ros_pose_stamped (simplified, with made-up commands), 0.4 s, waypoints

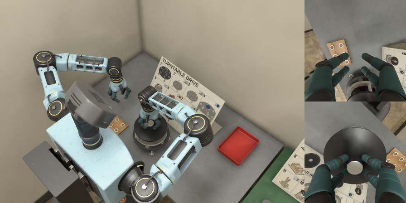R 380 68 142, 0 0 -100, -59 81 0, 28, tips 19 -22 130, 19 22 131, -19 22 131, -19 -23 131. L 393 299 150, 0 0 -100, 97 -26 0, 29, tips 18 22 131, 19 -23 131, -19 -22 131, -19 22 131. Base. Camera -137 -506 1310, 42 45 -79, 69 -72 -4
right_pose: {position: {x: 0.3798, y: 0.0680, z: 0.1417}, orientation: {x: -0.311, y: 0.950, z: 0.000, w: 0.001}}
right_gripper: {position: 0.0277}
right_thumb: {thumb_x: 0.0189, thumb_y: -0.0222, thumb_z: 0.1304}
right_index: {index_x: 0.0186, index_y: 0.0217, index_z: 0.1306}
right_middle: {middle_x: -0.0186, middle_y: 0.0217, middle_z: 0.1307}
right_ring: {ring_x: -0.0186, ring_y: -0.0229, ring_z: 0.1306}
left_pose: {position: {x: 0.3934, y: 0.2990, z: 0.1501}, orientation: {x: -0.793, y: -0.609, z: 0.001, w: 0.001}}
left_gripper: {position: 0.0286}
left_thumb: {thumb_x: 0.0184, thumb_y: 0.0222, thumb_z: 0.1308}
left_index: {index_x: 0.0186, index_y: -0.0225, index_z: 0.1313}
left_middle: {middle_x: -0.0186, middle_y: -0.0223, middle_z: 0.1309}
left_ring: {ring_x: -0.0186, ring_y: 0.0224, ring_z: 0.1309}
base: {forward: 0.0000, left: 0.0000, turn_left: 0.000}

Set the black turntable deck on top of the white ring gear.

right_pose: {position: {x: 0.3794, y: 0.0681, z: 0.1473}, orientation: {x: -0.311, y: 0.950, z: 0.000, w: 0.001}}
right_gripper: {position: 0.0300}
right_thumb: {thumb_x: 0.0189, thumb_y: -0.0229, thumb_z: 0.1314}
right_index: {index_x: 0.0186, index_y: 0.0232, index_z: 0.1306}
right_middle: {middle_x: -0.0186, middle_y: 0.0232, middle_z: 0.1307}
right_ring: {ring_x: -0.0186, ring_y: -0.0236, ring_z: 0.1306}
left_pose: {position: {x: 0.3933, y: 0.2989, z: 0.1503}, orientation: {x: -0.793, y: -0.609, z: 0.001, w: 0.001}}
left_thumb: {thumb_x: 0.0183, thumb_y: 0.0223, thumb_z: 0.1308}
left_index: {index_x: 0.0186, index_y: -0.0226, index_z: 0.1313}
left_middle: {middle_x: -0.0186, middle_y: -0.0215, middle_z: 0.1307}
left_ring: {ring_x: -0.0186, ring_y: 0.0217, ring_z: 0.1306}
base: {forward: 0.0000, left: 0.0001, turn_left: 0.000}
